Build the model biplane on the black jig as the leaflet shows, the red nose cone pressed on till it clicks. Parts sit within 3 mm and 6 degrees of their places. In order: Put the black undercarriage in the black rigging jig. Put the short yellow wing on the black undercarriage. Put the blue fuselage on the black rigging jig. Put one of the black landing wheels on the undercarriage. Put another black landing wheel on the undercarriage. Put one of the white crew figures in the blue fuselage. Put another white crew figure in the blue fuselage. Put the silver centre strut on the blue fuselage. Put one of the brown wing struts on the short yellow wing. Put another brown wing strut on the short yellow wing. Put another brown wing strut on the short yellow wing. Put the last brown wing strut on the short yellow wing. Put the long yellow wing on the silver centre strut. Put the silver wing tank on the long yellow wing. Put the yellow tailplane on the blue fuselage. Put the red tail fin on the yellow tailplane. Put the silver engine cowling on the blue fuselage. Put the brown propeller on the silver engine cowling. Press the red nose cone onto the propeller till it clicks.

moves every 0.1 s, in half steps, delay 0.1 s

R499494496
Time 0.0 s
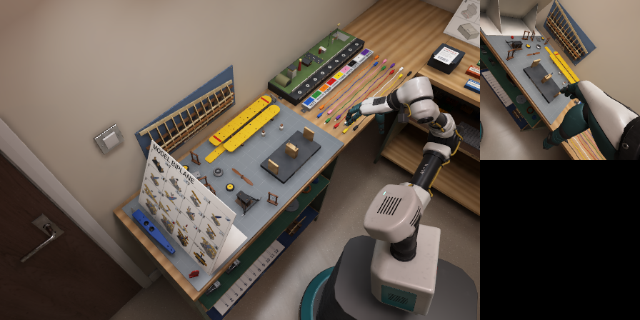C555 R598737447500600500408499539096t515488623i521606624m504606625r487607622l472604602e672749443

R499490496e495502505
R501484496e497496505
R503474493e497488507
R503464493e490482514
R501456494502500502500e487476517
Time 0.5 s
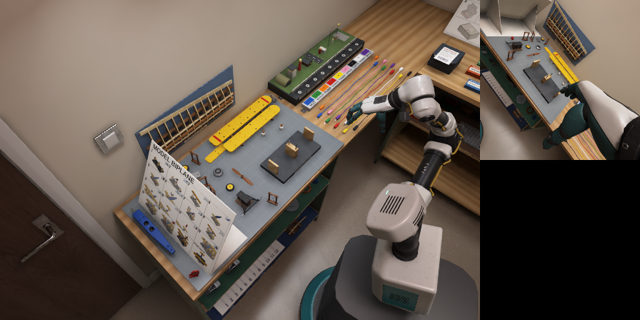C555 R598734447499600500408499539096t515488623i521606624m504606625r487607622l472604602e672747444

R501448496e498460509
R499442496e523432483
R499436496e547404457
R499438494e538410464
R499442494e521430482
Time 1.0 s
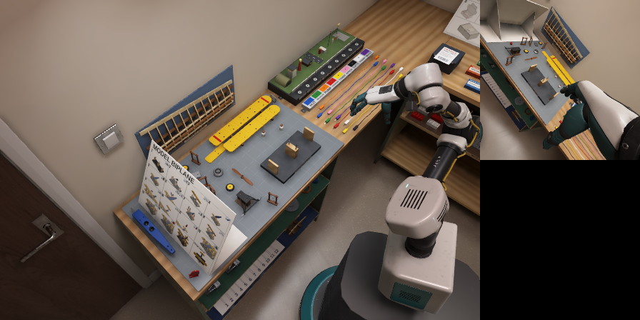C555 R599721447499600501408499539096t515488623i521606624m504606625r487607622l472604602e679728437

R497446496e508448499
R496448499e505452503
R495448497e503452506
R497448496e503452506
R497446496e506446499
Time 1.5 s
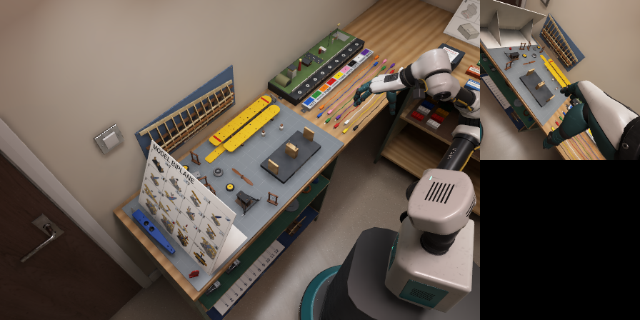C555 R599709447499600501408499539096t515488623i521606624m504606625r487607622l472604602e682713436

R497448496e503454506
R497448496e504448501
R495450497e503454504
R496448499e507442495
R495450497e506448497
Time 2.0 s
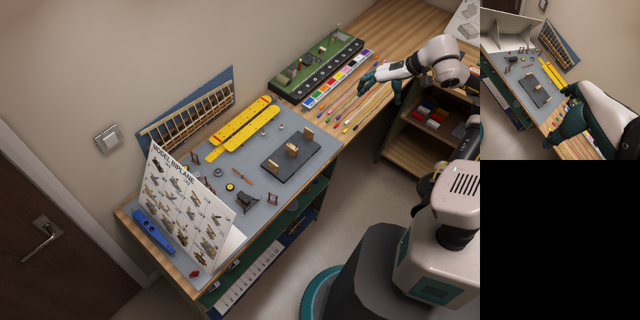C555 R599698447499600501408499539096t515488623i521606624m504606625r487607622l472604602e685699433

R495450497e504450499
R495450497e504448499
R496450499e502450500
R496452499e501456504
R493452497e502454502
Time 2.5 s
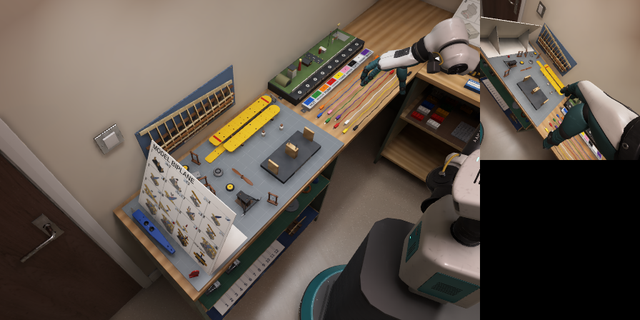C555 R599687447499600501408499539096t515488623i521606624m504606625r487607622l472604602e687684431

R493452497e501456504
R495452497e500454502
R496454499e498462509
R494454499e499460506
R493456497e498462509
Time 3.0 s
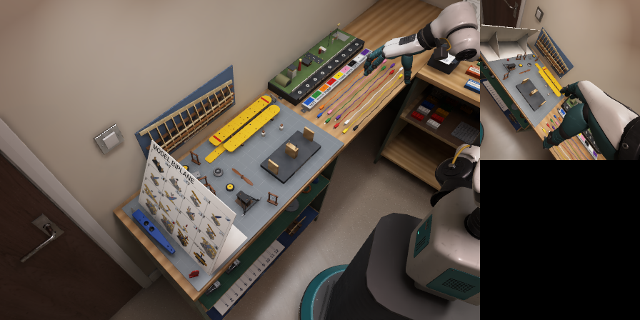C555 R598676447499600501408498539096t515488623i521606624m504606625r487607622l472604602e688671430

R493454497e497460507
R495456497500500498500e496464511
R496452499e497456507
R494450499e498460509
R493452497e494466513
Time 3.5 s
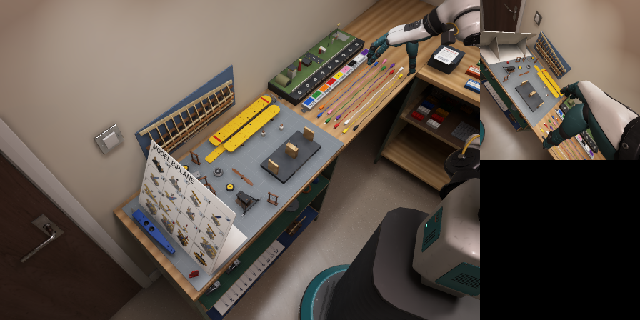C555 R598665447500600501408499539096t515488623i521606624m504606625r487607622l472604602e689658429

R493456497e490480524
R494462499e485498537
R494470499e485502529
R494480499e491500516
Re497498505
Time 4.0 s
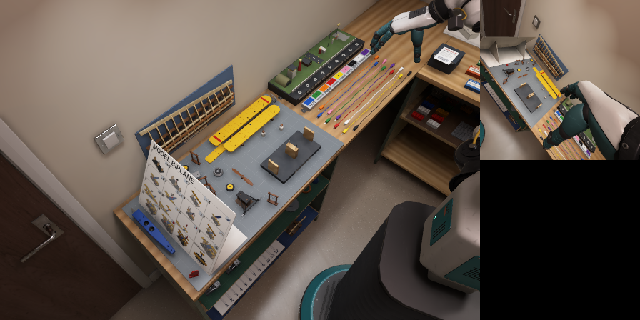C555 R598658447499600501408499539096t515488623i521606624m504606625r487607622l472604602e687654433

hold
hold
hold
hold
hold
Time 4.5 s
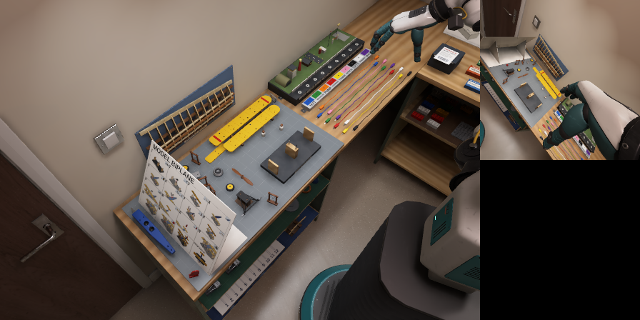C555 R598658447500600501408499539096t515488623i521606624m504606625r487607622l472604602e687654433

R494494499
R492494499
R489496504500498502500
R483496509501498504500
R478498514501496504500
R473500519503496504500
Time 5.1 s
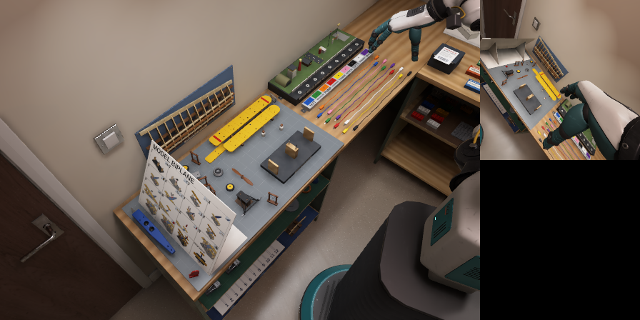C555 R596658449497600501407497537096t515488623i521606624m504606625r487607622l472604602e686655435

R469502522505494505500
R464504525503494508500
R461506530504494509500
R455510533504494509500
R451512533506494509500
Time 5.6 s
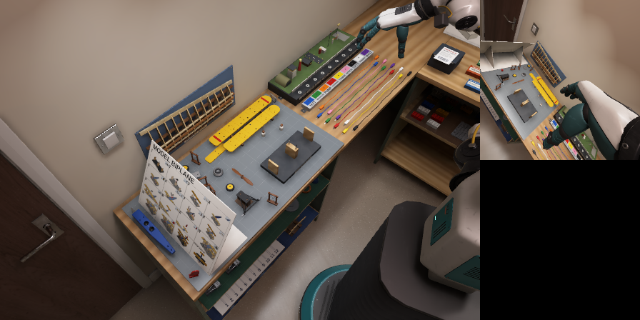C555 R588660456491599504406490532096t515488623i521606624m504606625r487607622l472604602e678664443

R447516534506494509500e448558538
R445518534504494511500e436574540
R437522536505494513500e428580540
R436528538504496511500e436570528
R433532535504496511500
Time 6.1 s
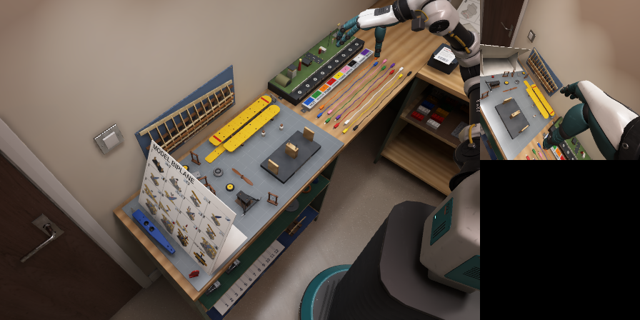C555 R574667466481598506406480527096t515488623i521606624m504606625r487607622l472604602e664679451

R431538533502496510500
R428544530502498510500
R425550526502500510500
R427556522502500510500
R426560516501500508500
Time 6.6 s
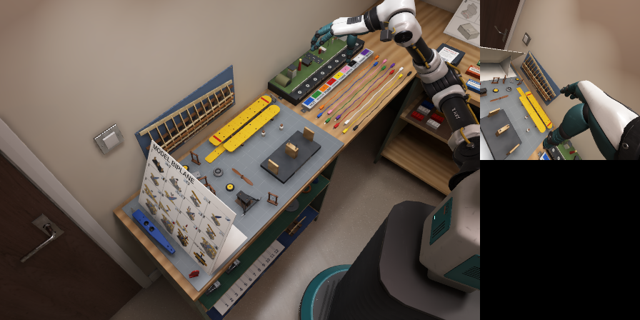C555 R557679473472596507408472526096t515488623i521606624m504606625r487607622l472604602e645699452

R427564511501500506500
R425568504501502506500
R426574497501502504500
R429574489498502502500
R434574482
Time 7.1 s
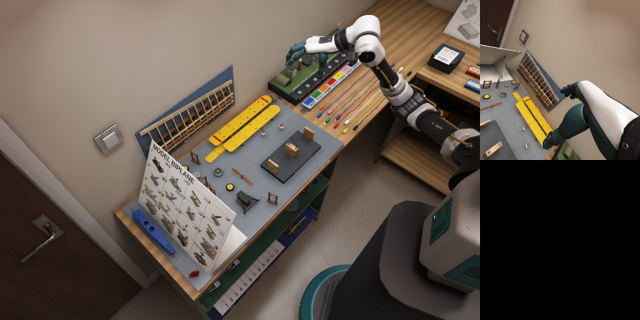C555 R539696474469595506409468527096t515488623i521606624m504606625r487607622l472604602e625718445

R436576475500502500500
R438576471500502498500
R441574464498502498500
R445570457497502496500
R449568453499502496500
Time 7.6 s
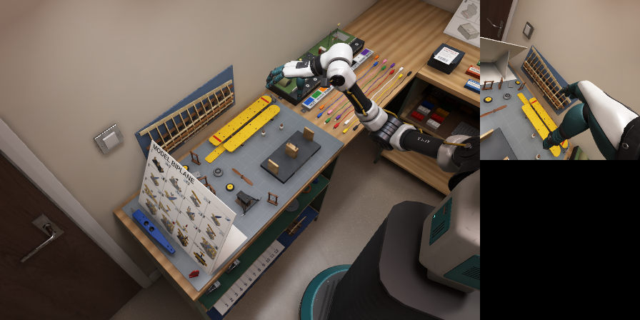C555 R524716467470595505409470529096t515488623i521606624m504606625r487607622l472604602e610732430

R452562450499502494500
R458560447499500494500
R462554446499500494500
R466548447501500494500
R470542449499500494500
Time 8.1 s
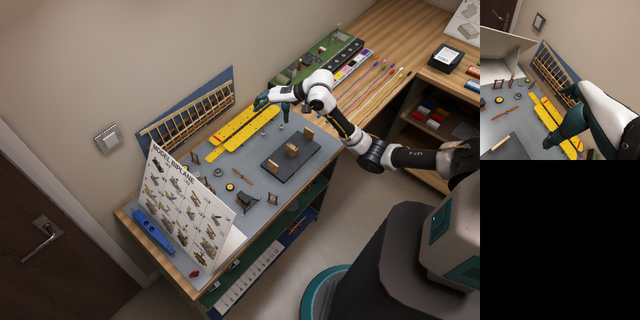C555 R513731455475597504408475530096t515488623i521606624m504606625r487607622l472604602e599741413

R475536452499498494500
R477532453499498494500
R482526457
R485522462501498496500
R488518470
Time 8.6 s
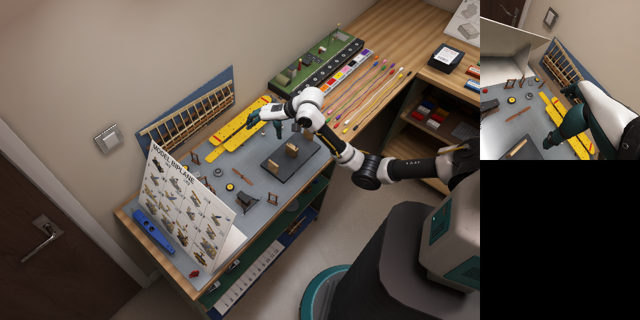C555 R508739445479598503406479529096t515488623i521606624m504606625r487607622l472604602e594744401

R491510475
R494506481500500498500
R497502486
hold
hold
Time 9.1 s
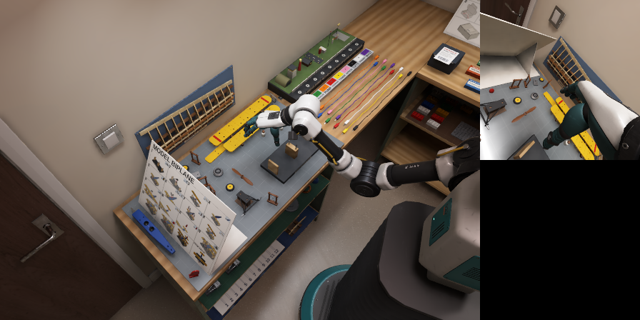C555 R506742441481598503406481528096t515488623i521606624m504606625r487607622l472604602e592745397

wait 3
R501494496
R501492496
R501492494
R501494496
hold
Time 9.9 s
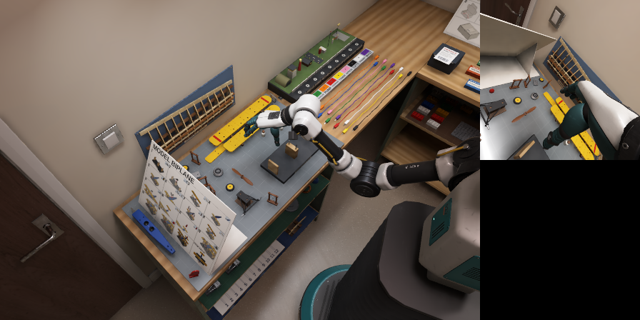C555 R506741441481598503406481528096t515488623i521606624m504606625r487607622l472604602e592745397

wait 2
Rr500497501
Ri501500500m501500500r500476499l501488505
Ri502500500m502500500r501442481l505457504
Rr502439455l507437481
Ri502500500r502460450l505449457
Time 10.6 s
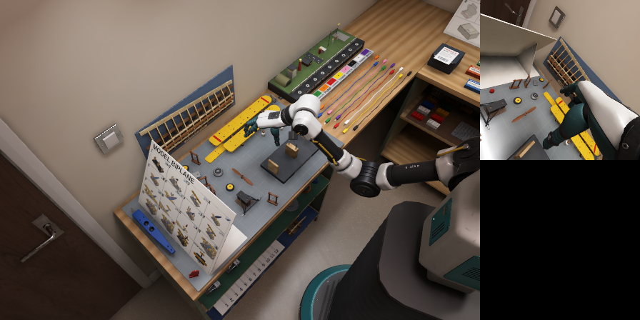C555 R506741441481598503406481528096t515488623i523605624m506606625r488551604l476562606e592745397

Rl503476457
Rr501499488
Rr501500497l501501491
R501498496500498500500t500508501i500489501m500492500r501501495l500501495
R499502492500494498500t500512501i500485501m500488500l500501497
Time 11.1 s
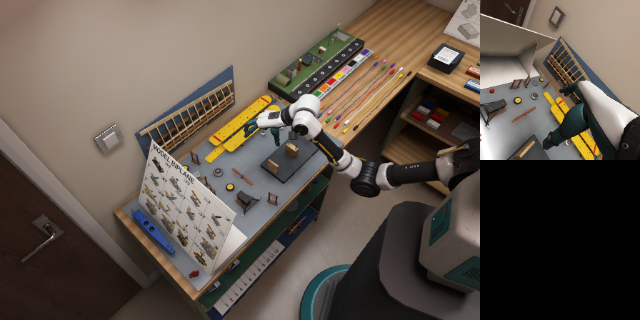C555 R506741441481598503406481528096t515489623i524603625m506605625r490540569l479539561e592745397

R497510486502490498500t500514501i500487500m500488500r500501497
R492518477502482498500t500512500i500489500m500488500
R488528468501476496500t500513500i500488500m500488500
R483536462501468496500t500513500i500487500m500488500
R482542459503462493500t500512500i500494500m501488500
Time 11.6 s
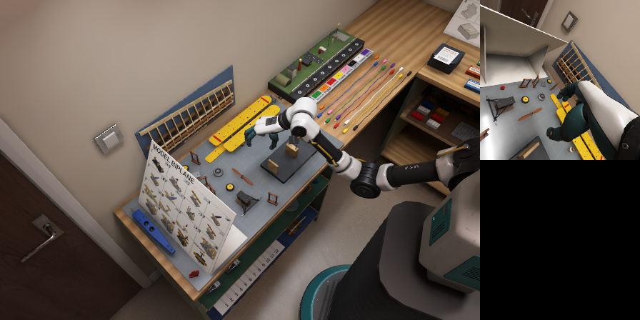C555 R504747435484599501402484512057t515510624i524580625m506585625r490540566l479539560e592745396

R481546455503460493500t500504500i500495500m501495500
R479544455503460493500t500503500m500495500
R479546453503460493500t500499500i500499500m500499500
R479546453503458493500t500509499i499495499m500494499r500500498l500500499
R481548453501458494500t500501500i500499500m500499500r499500500l501500500
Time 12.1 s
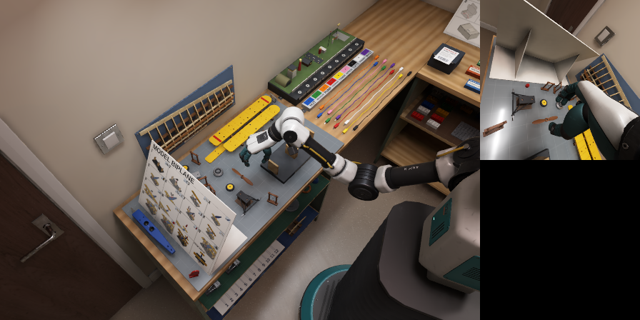C555 R499760425490599499403490477044t515517624i524576625m506577625r490540566l479539560e589744393

R479546455501460494500t501510499i500495500m500495499r500500498l500500499
R479546453503460493500t500498500i500502500m500501500r500500501l500500501
R479546451503460493500i500502500
R481546453503460495500
R481546455503462495500
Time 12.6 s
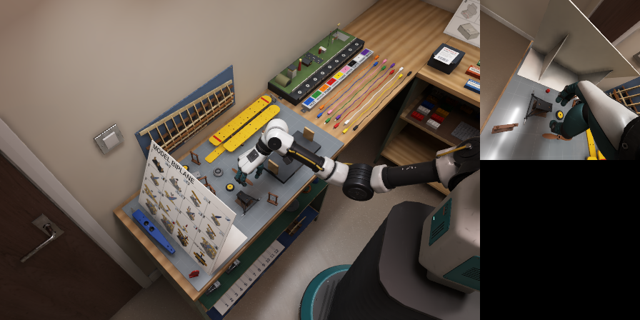C555 R494772414496600499417496445041t515519624i523575625m506575625r490540566l478539560e582738391

R485544462503466495500
R486538470501472496500
R492534477501480496500
R495526485502488498500
R498516490
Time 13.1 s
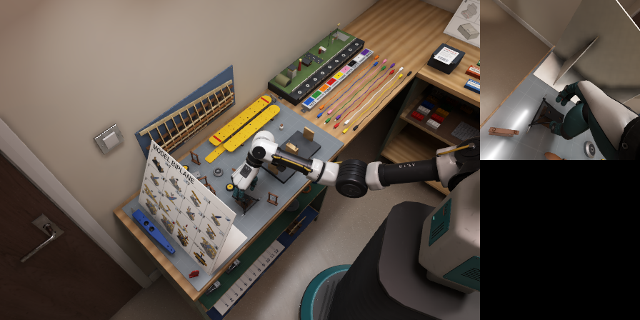C555 R491783407500600500431500428042t515518624i524576625m506576625r490540566l478539560e575731390

R501508496
hold
R502500498
hold
hold
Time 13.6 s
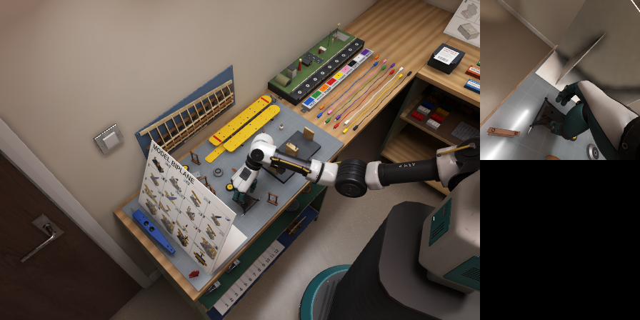C555 R491784407500600500431500428042t515518624i524576625m506576625r490540566l478539560e575731390

R500504498
R500512498
R500520498500502500500
R502522498
R502520498
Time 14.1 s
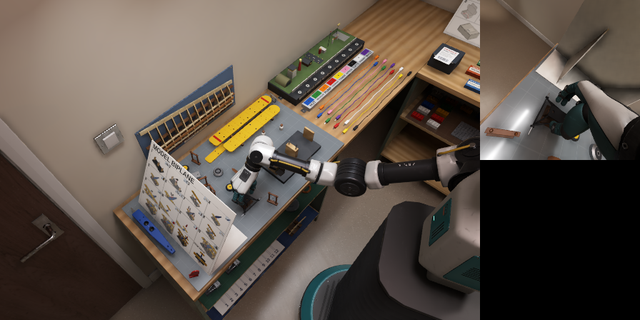C555 R490788407500600500430500428042t515518624i524576625m506576625r490540566l478539560e575730391

R502514498
R502506498
hold
hold
Rt500505500i500494500m500495500
Rt500511500i500488500m500489500
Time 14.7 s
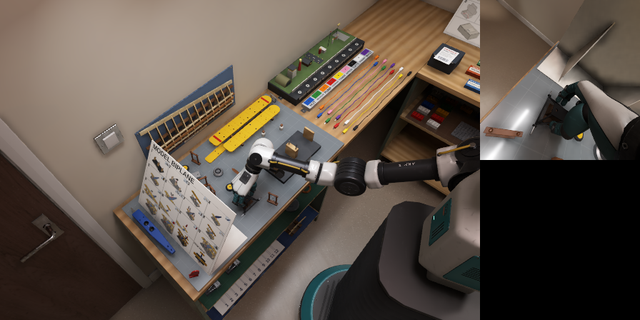C555 R490790407500600500430500428041t515519624i524575625m506575625r490540566l478539560e575730391

Rt500511500i500488500m500489500
Rt500510500i500495500m500490500
Rt500501499i500500499m500499499l500500499
Rt501505498i499498499m499498498r500500498l501500498
Rr500500497l501500497
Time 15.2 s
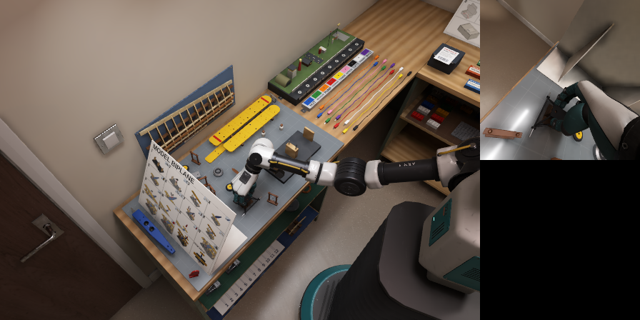C555 R490790407500600500430500428028t515525624i524567625m507569625r490540566l478539559e574730391

hold
Rr500500497l500500498
Rl500501498
Rr500501498
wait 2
R502494498
R502486498
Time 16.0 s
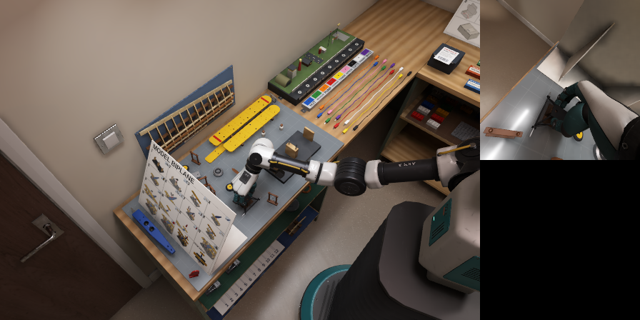C555 R490790407500600500430500428027t515525624i523566625m506569625r490541561l479540555e575730391

R502476498t500505499i500497499m500496499r500500499
R504462501498502502500t500506499i500496499l500500499
R510452510499504504500t500507499i500495499r499501498
R523444524499506506500t501509498m500497499l500500498
R535436536498508509500t501510498i500495499m500496499r500501498l500501498
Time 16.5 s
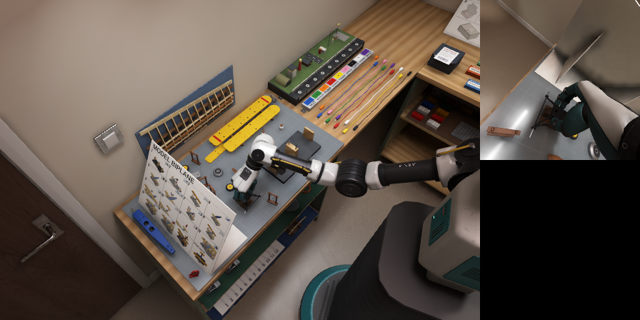C555 R491783409498600500429498429025t515526624i523566625m506567625r490541560l479540555e578734391

R551434544498512513500t502511498i499494499m500495499r500501498
R566432549499514516500t502512497i499493498m500494498r500501498l500501498
R577434543501512516500t502513497i499492498r500501498
R585434533503508516500m500493498
R585438519505502513500
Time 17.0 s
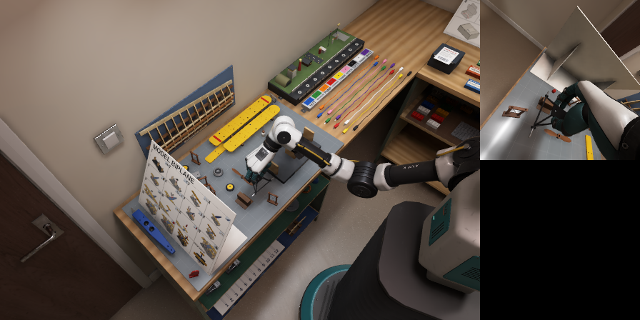C555 R506767420486599500423489437024t515527624i524565625m506567625r490543557l478542552e595747398

R577446508504500509500
R559458501503500506500
R540470497501500504500
R524482496501498504500
R511490496
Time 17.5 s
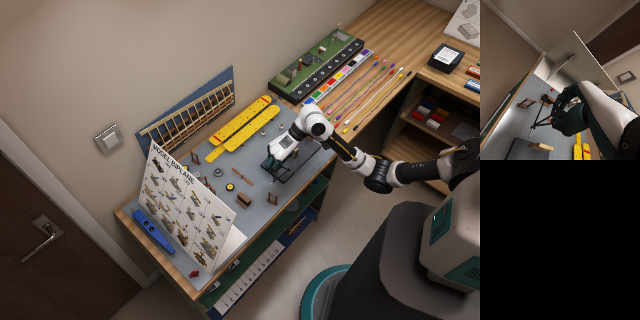C555 R521757422479598503424485437024t515527624i524565625m506566625r490543557l478542552e608751404

R504496497
hold
hold
hold
hold
B506500497
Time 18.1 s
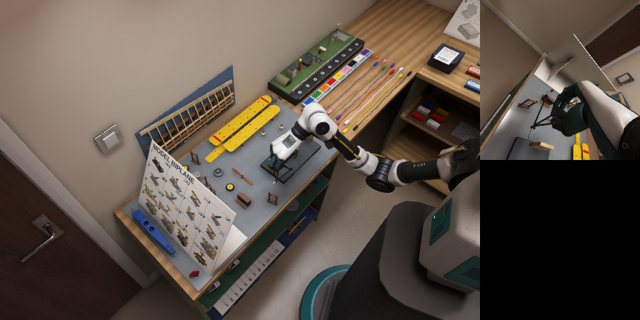C555 R521757422478598503424485436024t515527624i524565625m506566625r490543557l478542552e609751405

B515501492
B526501487
B535502482
R490502502500500498500 B541502479
B542502478
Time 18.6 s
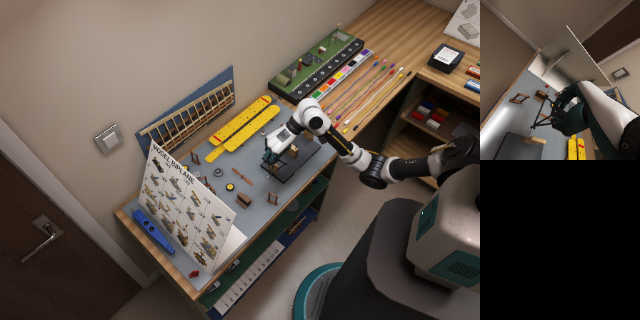C555 R513757432478598504421485440024t515527624i524565625m506566625r490543557l478542552e599751410

B541502479
R504496497 B535502482
B528501486
B517500491
B507500496
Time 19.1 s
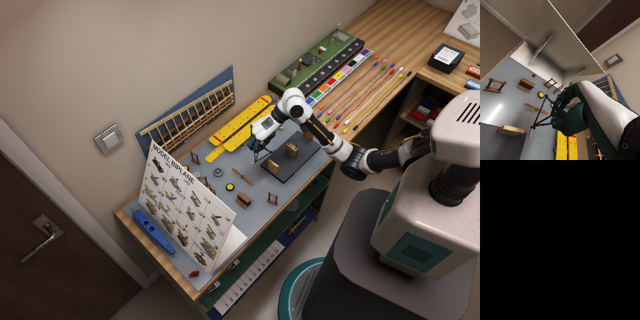C555 R503757445479598505418485445024t515527624i524565625m506566625r490543557l478542552e589751418

hold
hold
hold
hold
hold
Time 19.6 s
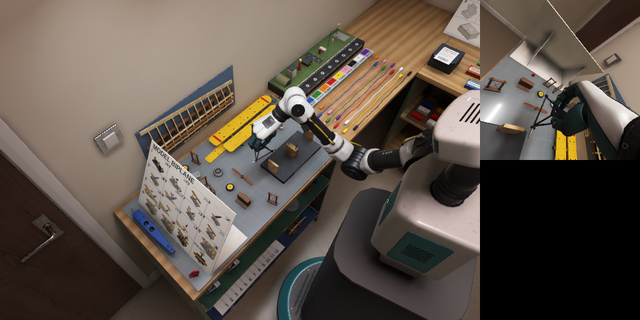C555 R504757444479598505418485445024t515527624i524565625m507566625r490543557l478542552e589751418

hold
Rt503514497m499495499r500500499l500500499
hold
hold
hold
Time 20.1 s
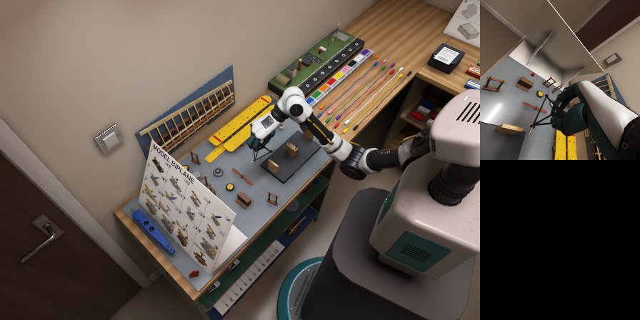C555 R504757444479598505418485445024t517527624i524565625m506566625r490543556l478542551e589751418

hold
hold
Rt501514496m500495498
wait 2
R513496502500498500500
R525496505502496500500
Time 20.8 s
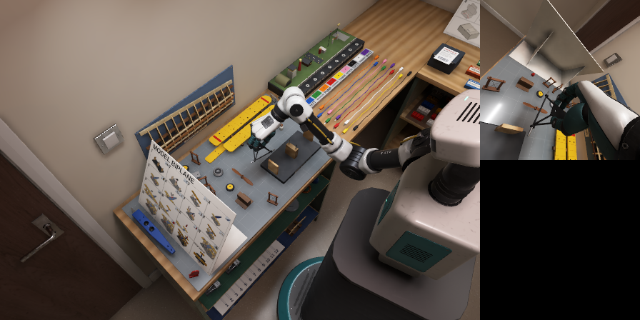C555 R504757444479598505418485445023t516527624i524565625m506566625r490543556l478542551e589751418

R545496514502492500500
R561498519502490500500
R581500530502486500500
R594506534502484500500t500513496
R598514535502482502500
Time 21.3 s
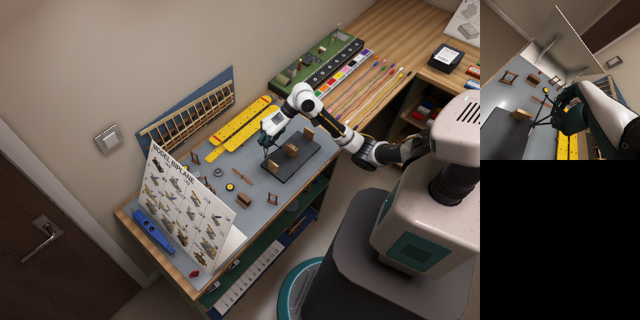C555 R518757450479598505423486438023t516527624i524565625m506566625r490543556l478542551e610747432

R594526534502484502500
R580538528502486500500
R563544521502490500500
R543544514502492500500
R528536511502494500500
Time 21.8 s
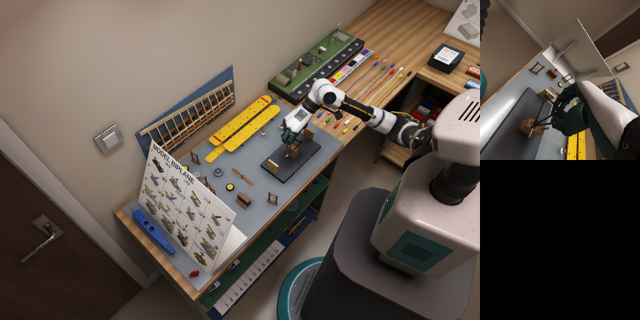C555 R538766458478597505431487429024t515527624i524565625m506566625r490543556l478542551e634736441

R513524506
R506516501
hold
hold
hold
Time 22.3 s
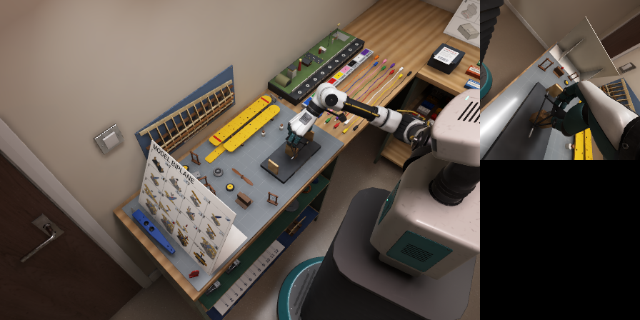C555 R541771459478597505432488427024t515527624i524565625m506566625r490543556l478542551e636736441

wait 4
R496498499
hold
hold
R500498498
hold
hold
R501502496498502502500
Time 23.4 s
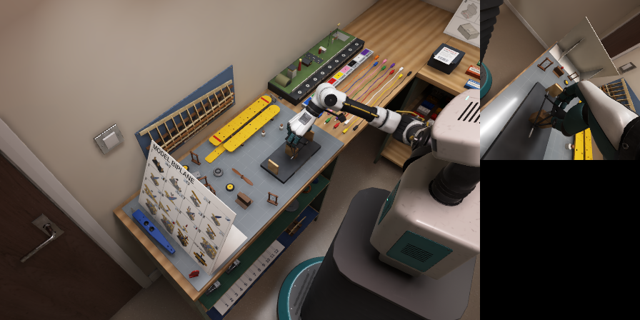C555 R540771459478597505432488428024t515527624i524565625m506566625r490543556l478542551e635736441

R503506495496506503500
R503508495
R501510496
R500510498500500502500
R498508498
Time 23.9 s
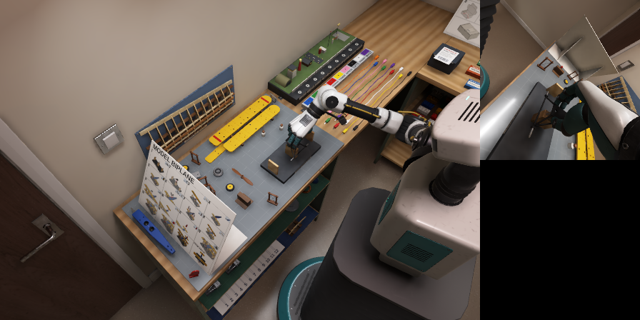C555 R541774459476597504431486429024t515527624i524565625m506566625r490543556l478542551e637736440

R500504498
R500504498
hold
hold
hold
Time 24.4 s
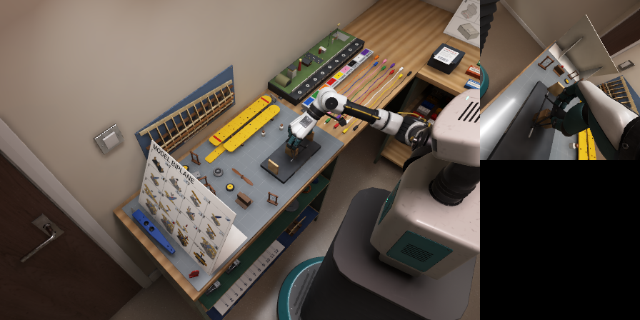C555 R541775459476597503431485430024t515527624i524565625m506566625r490543556l478542551e637737440

R497504496
R497512496
R499516496
R500516498
R500518498
R498516498
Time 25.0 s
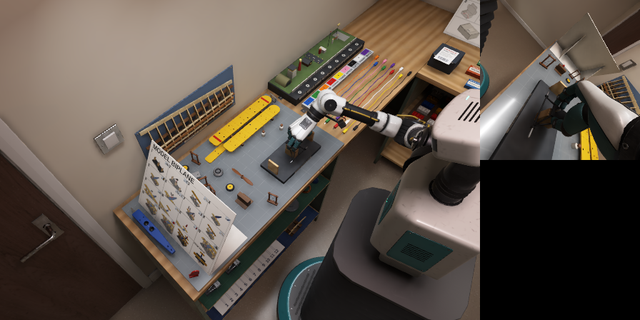C555 R541779459476597503431485430024t516527624i524565625m506566625r490543556l478542551e636739438

R500512498
R500506498
hold
hold
Rt501507499i499496499m500497499
